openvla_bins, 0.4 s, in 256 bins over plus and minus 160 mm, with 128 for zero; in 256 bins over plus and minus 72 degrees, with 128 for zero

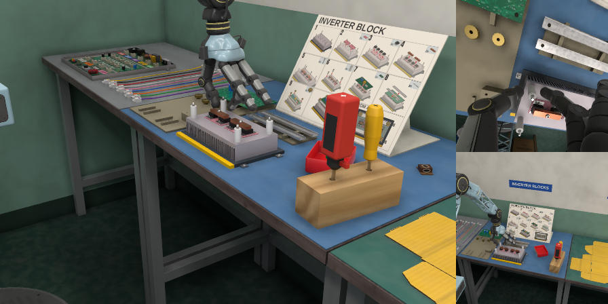R -12 -133 1290, 7 93 35, 74 19 -64, 31, tips 0 -28 175, 30 122 159, 0 27 178, -30 123 159. Base. Camera 457, 0 -92 -40

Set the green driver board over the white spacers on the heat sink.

131 93 127 128 119 125 53 128 128 128 128 128 128 128 128 128 128 128 128 128 128 128
